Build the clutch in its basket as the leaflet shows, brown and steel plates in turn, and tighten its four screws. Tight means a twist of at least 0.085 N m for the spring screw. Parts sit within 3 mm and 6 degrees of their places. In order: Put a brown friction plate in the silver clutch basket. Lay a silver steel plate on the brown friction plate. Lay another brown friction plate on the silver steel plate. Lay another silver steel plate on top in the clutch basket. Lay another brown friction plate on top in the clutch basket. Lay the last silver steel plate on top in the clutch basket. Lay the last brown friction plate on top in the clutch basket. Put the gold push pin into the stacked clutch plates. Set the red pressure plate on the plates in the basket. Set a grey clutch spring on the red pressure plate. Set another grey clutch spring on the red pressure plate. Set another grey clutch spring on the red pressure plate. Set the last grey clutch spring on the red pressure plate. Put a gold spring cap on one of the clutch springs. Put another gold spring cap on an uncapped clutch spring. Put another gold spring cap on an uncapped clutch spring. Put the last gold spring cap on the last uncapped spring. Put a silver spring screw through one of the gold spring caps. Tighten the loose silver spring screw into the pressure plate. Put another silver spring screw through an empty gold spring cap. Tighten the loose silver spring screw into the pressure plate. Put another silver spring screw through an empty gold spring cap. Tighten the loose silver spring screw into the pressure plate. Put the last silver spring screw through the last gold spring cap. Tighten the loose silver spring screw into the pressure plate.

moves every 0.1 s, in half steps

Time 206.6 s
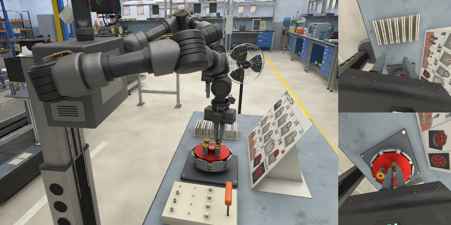C521 R547616468500600500583500444009e514526421 L552594532500600500583500444045e520505581

R498498500500638500500e500500500
R498498500500638500500e500498502
R500498500500638500500e500500500
R500498500500638500500e500498502
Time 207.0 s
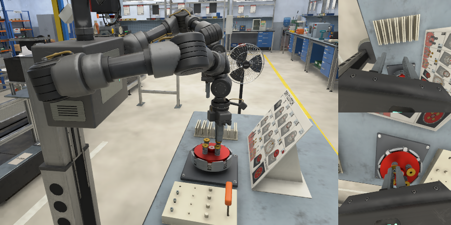C521 R547616468500600500507500400009e514526420 L552594532500600500583500444045e520505581

R500498500500638500500e498494502
R500498500498638500500e500502502
R498498500498638500500e500502500
R498498500500638500500e500500500
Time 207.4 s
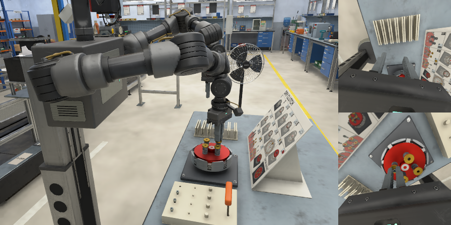C521 R547616468500600500427500432009e514526421 L552594532500600500583500444045e520505581

R498498500500638500500e500500500
R498498500500638500500e500500500
R498498500500638500500e500498502
R498498500500638500500e500500500
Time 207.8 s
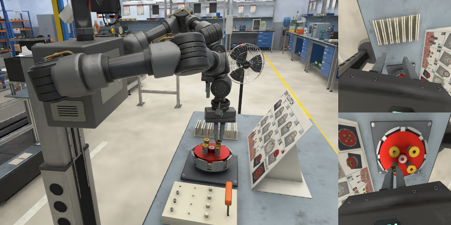C521 R547616468500600500401500514009e514526421 L552594532500600500583500444045e520505581

R498498500500640500500e500498498
R498498500500640502500e500500500
R498498500500638502500e500500500
R498498500500630500514
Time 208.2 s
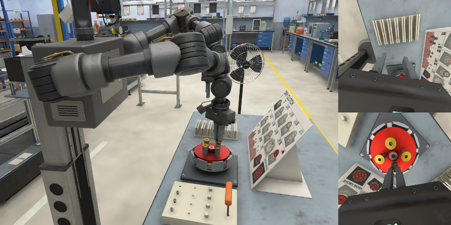C521 R547616468500600500449500586009e514526421 L552594532500600500583500444045e520505581

R498498500500588500508
R498498500500542500500
hold
hold
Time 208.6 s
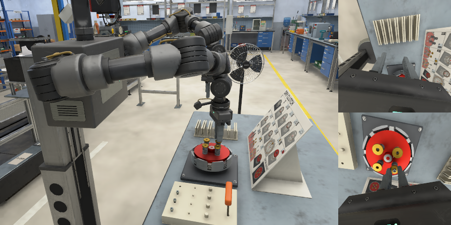C521 R547616468500600500486500599017e514528420 L552594532500600500583500444045e520505581

hold
hold
hold
R500500500500450500500
R500500500500400500500e495472508
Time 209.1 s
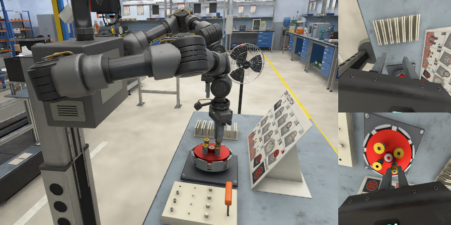C521 R547616468500600500469500595017e514528420 L552594532500600500583500444045e520505581

R500500500500366500500
R500498500500362500500
R500498500502362500500e493466513
R500500498502364500500
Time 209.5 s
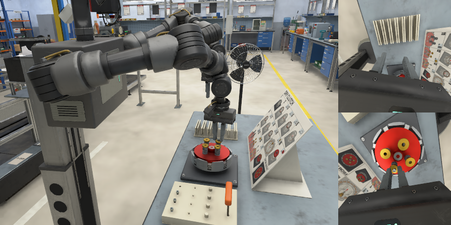C521 R547616468500600500407500536017e513522423 L552594532500600500583500444045e520505581

R500500498500362500500
R500500500500362500500
R498500500500362500500e496488506
R498498500502362500500e500498496
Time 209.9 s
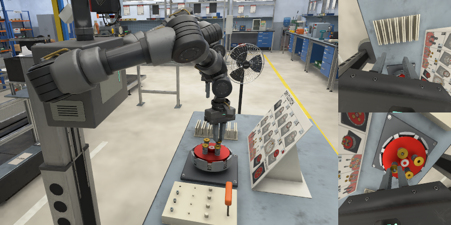C521 R547616468500600500413500450017e511517425 L552594532500600500583500444045e520505581

R500500498502362500500e502504496
R500500498500362500500e500500500
R500500500500362498500e500500500
R498500502500362500500e500500500
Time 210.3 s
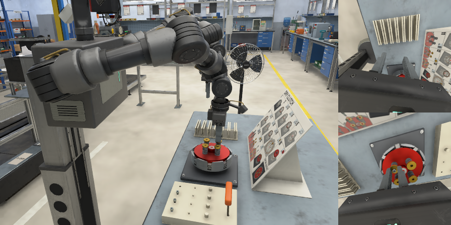C521 R547616468500600500485500401017e512517425 L552594532500600500583500444045e520505581

R500500502502362500500e500500498
R500498500500362500500e500500500
R500500498500362500500e498496498
R500500498500362500500e500500498
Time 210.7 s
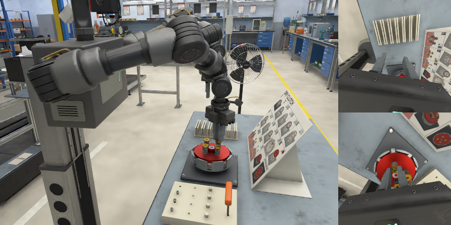C521 R547616468500600500568500426017e512517425 L552594532500600500583500444045e520505581

R500500500502362500500e500500498
R500498500502362500500e502504498
R500500500500362500500e500500500
R500500500500362500500e500500502
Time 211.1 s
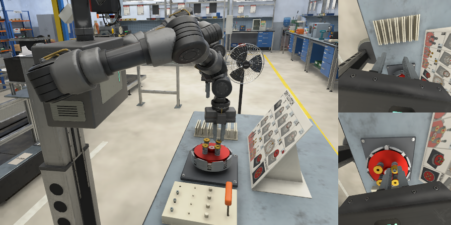C521 R547616468500600500600500507017e512517425 L552594532500600500583500444045e520505581

R500500500500360500500e500500502
R500500500500370500483
R500498500500414500500
R498500500500462500500
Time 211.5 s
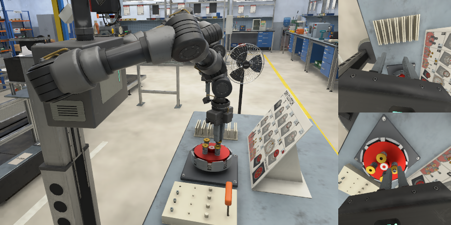C521 R547616468500600500571500570010e511516426 L552594532500600500583500444045e520505581

hold
hold
hold
hold
R500500500500544500500
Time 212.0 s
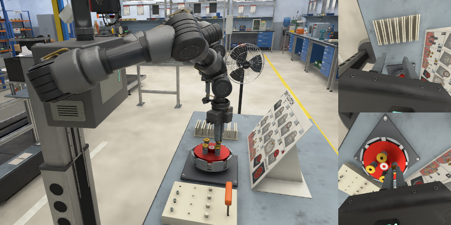C521 R547616468500600500571500570009e511516426 L552594532500600500583500444045e520505581

R500500500500590500500
R500500500500620500500
R500500500500624500500
R500500500500624500500
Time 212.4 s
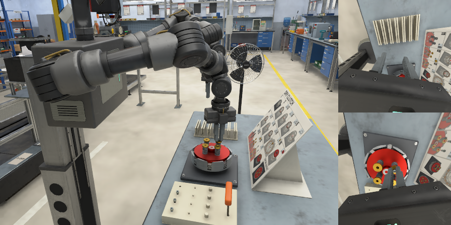C521 R547616468500600500600500504009e513520423 L552594532500600500583500444045e520505581

R498500500500624500500
R498500500500626500500
R498500500500626500500e503520490
R498500500500624500500
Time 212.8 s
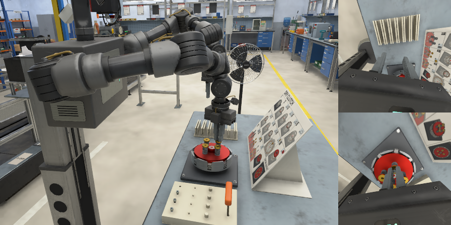C521 R547616468500600500571500429009e514526421 L552594532500600500583500444045e520505581

R498500500500624500500e500502498
R498500500500624500500e500498500
R498500500500624500500e500498500
R498500500500624500500e500498500
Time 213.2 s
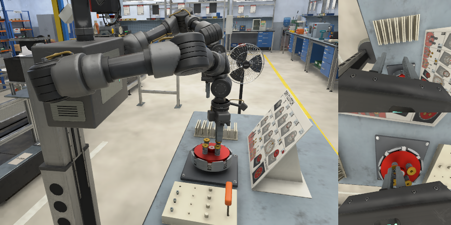C521 R547617468500600500498500400009e514526421 L552594532500600500583500444045e520505581

R498500500500626500500
R498500500500624500500e500500500
R498500500500618502500e500500500
R498500500500580502500
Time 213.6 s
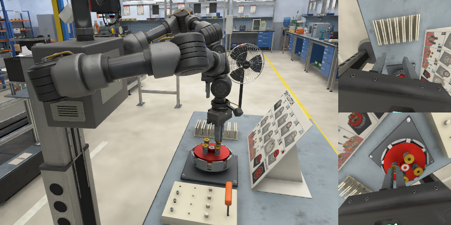C521 R547617468500600500429500430009e514527420 L552594532500600500583500444045e520505581

R498500500500538500500
hold
hold
hold
R498500500500520502500
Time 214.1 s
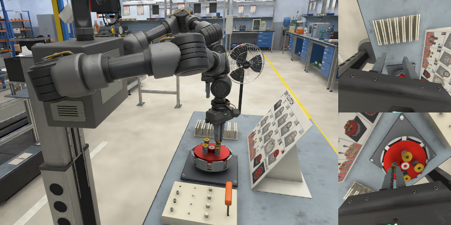C521 R547617468500600500423500436009e514527420 L552594532500600500583500444045e520505581

R498500500500540502500e498492504
R498500500500554500500
R498500500500556500500
R498500500500556500500e502508500
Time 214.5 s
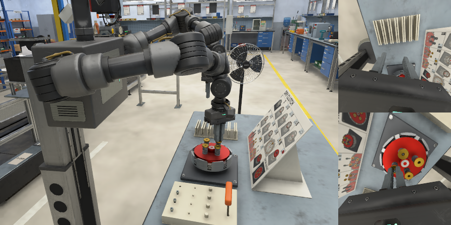C521 R547617468500600500408500462009e514527420 L552594532500600500583500444045e520505581

R498500500500554502500e500498502
R498500500500554500500
R498500500500556500500e500500500
R498500500500556500500e498494502
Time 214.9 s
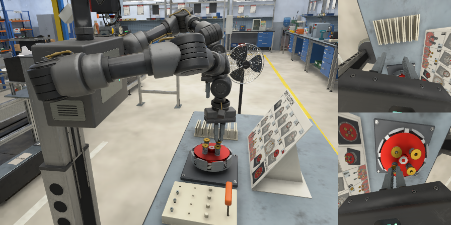C521 R547617468500600500400500497009e514527420 L552594532500600500583500444045e520505581

R498500500500556502500
R498500500500554500500
R498500500500556500500
R498500500500556500500e500498502
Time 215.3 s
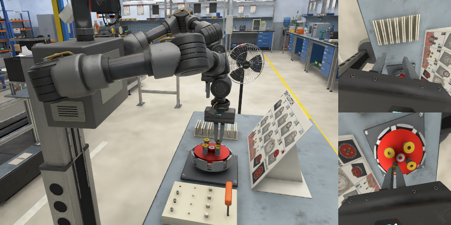C521 R547617468500600500405500532009e514527420 L552594532500600500583500444045e520505581

R498500500500556502500
R498500500500556500500
R500500500500494500500
hold
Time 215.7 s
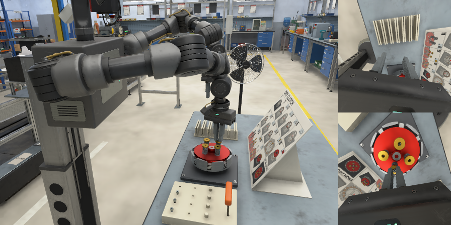C521 R547617468500600500418500557009e514527420 L552594532500600500583500444045e520505581

hold
hold
hold
R498500500500514500500
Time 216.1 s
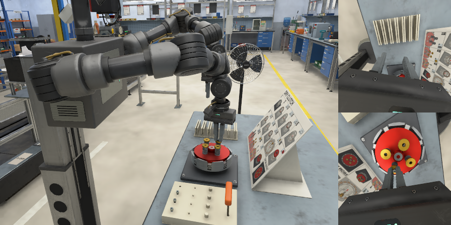C521 R547617468500600500412500547009e514527421 L552594532500600500583500444045e520505581

R498500500500526498500
R498500500500536500500e500500500
R498500500500536500515e498490504
R498500500500526500508
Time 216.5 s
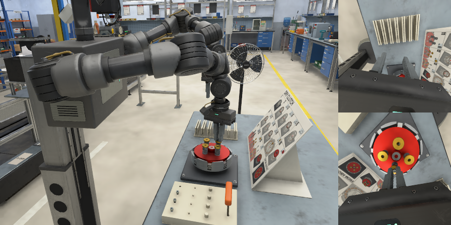C521 R547617468501600500423501564010e514527421 L552594532500600500583500444045e520505581

hold
R500498500
hold
hold
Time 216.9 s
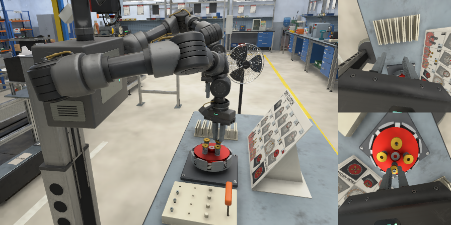C521 R547617468501600500425501566017e514526421 L552594532500600500583500444045e520505581

hold
R500500500
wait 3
R500490500
R498480498500498500505
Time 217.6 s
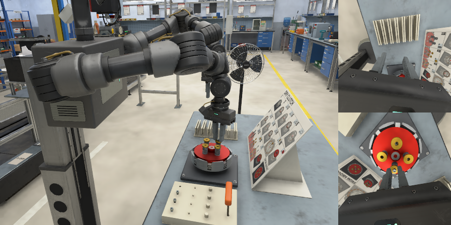C521 R547616468501600500425501566017e514526421 L552594532500600500583500444045e520505581

R489466489500486500500
R478460474500470500500
R460466447500440500500
R440480424500414500500e485454413
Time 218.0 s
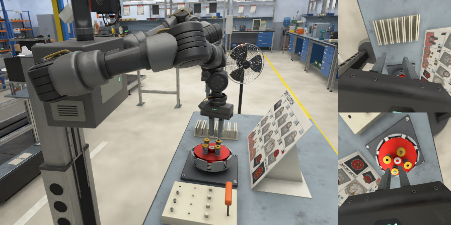C521 R542609462501600500411501545022e513520414 L552594533500600500583500444045e520505581

R427494407500394502500e480458397
R420500400498386502500e474460398
R418508400498384502500e472472400
R416520398498382502500e471484402
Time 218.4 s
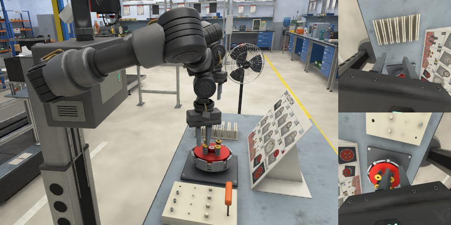C521 R527610444501600500404501473022e508513395 L552594532500600500583500444045e520505581

R418538402500384502500e471500406
R420556400500382502500e473518408
R422564402500386502500e473532414
R427564409500394500500e474538420
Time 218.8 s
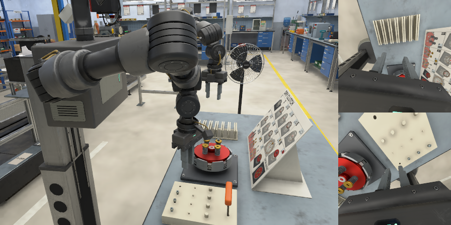C521 R512620425500600500448500415022e503515378 L552594532500600500583500444045e520505581

R443552430500416500500e477536436
R460534453498442500500e484534453
R480516477498470500500
hold
